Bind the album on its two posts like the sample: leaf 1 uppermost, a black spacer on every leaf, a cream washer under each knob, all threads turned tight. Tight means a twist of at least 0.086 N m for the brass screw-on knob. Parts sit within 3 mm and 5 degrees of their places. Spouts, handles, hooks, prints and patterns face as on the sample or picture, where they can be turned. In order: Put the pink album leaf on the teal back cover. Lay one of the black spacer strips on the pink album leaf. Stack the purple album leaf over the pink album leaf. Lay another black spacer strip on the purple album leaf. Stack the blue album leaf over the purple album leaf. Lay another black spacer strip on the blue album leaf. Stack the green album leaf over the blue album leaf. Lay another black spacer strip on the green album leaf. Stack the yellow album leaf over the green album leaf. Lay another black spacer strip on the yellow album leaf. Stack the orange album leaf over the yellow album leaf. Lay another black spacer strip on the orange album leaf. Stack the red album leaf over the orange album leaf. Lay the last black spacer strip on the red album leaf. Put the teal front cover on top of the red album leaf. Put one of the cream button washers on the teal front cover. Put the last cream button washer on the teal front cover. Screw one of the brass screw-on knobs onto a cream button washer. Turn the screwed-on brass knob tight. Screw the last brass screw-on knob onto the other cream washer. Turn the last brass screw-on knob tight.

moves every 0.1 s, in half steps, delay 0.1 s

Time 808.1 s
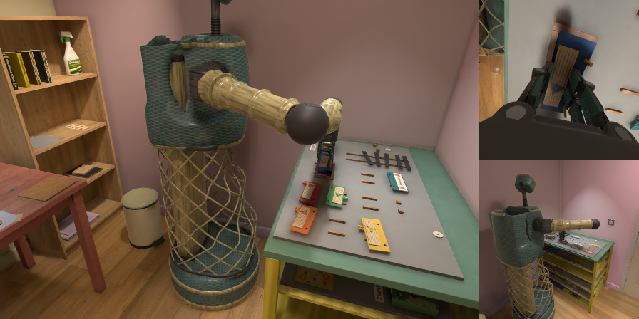C525 R595642550500600500595500468031e545565441

R500510502
hold
hold
hold
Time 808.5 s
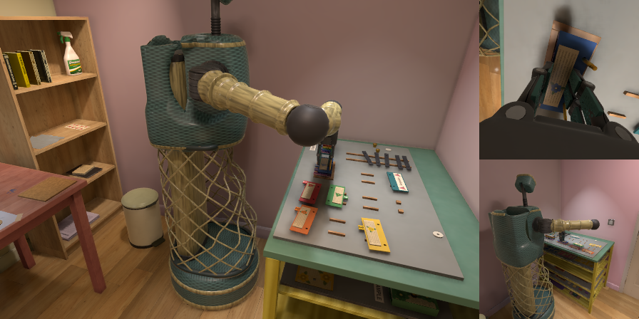C525 R595645550500600500595500468031e545566442

R500500500
R500500500500500500510
R500500502500500500508
Re500506500
hold
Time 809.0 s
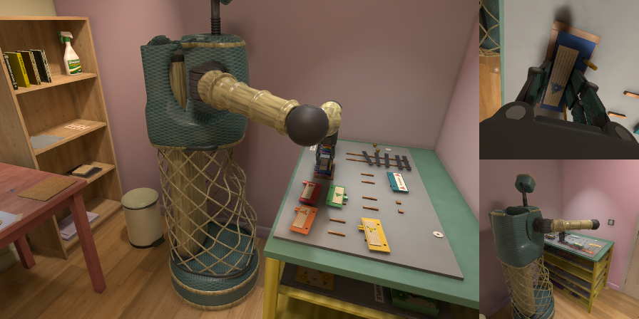C525 R595645550500600500595500468039e545566441

R500492500
R500478500
R501458502e500484500
R505436503e502470500
